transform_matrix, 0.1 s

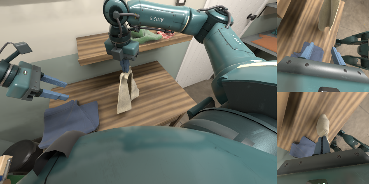R 422 -178 1110, 5 -6 -100, -81 -59 -1, 3. L 437 69 1106, -3 -57 -82, -100 5 0, 58. Base. Head -32 52. Camera 94 -40 1393, 53 -33 -78, -52 -85 0
right matrix: 0.584 -0.810 0.052 0.422 -0.808 -0.587 -0.061 -0.178 0.081 -0.006 -0.997 1.110; gripper: 0.003
left matrix: -0.043 -0.999 -0.032 0.437 -0.817 0.054 -0.575 0.069 0.576 0.002 -0.818 1.106; gripper: 0.058
base: 0.000 0.000 0.000
head: -0.551 0.899

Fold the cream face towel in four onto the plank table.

right matrix: 0.506 -0.862 0.022 0.423 -0.862 -0.506 -0.039 -0.169 0.045 0.001 -0.999 1.143; gripper: 0.002
left matrix: -0.042 -0.999 -0.032 0.437 -0.817 0.053 -0.575 0.069 0.575 0.002 -0.818 1.106
head: -0.552 0.899
